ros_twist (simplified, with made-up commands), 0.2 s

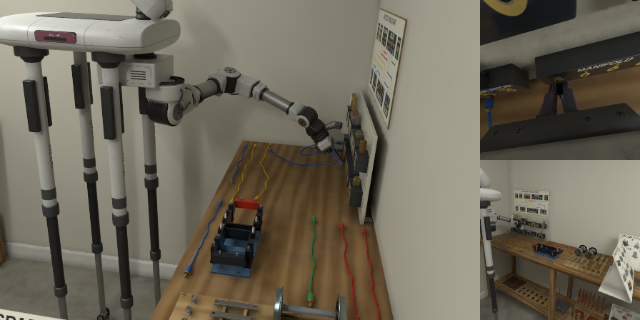R 877 219 67, 65 1 -76, 0 -100 -1, 12. Base. Camera 740 -1475 717, -14 92 -37, 98 17 4

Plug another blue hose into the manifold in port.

twist: {linear: {x: -0.003, y: 0.001, z: -0.001}, angular: {x: 0.00, y: 0.00, z: 0.00}}
gripper: {position: 0.025}
cmd_vel: {linear: {x: 0.000, y: 0.000}, angular: {z: 0.00}}
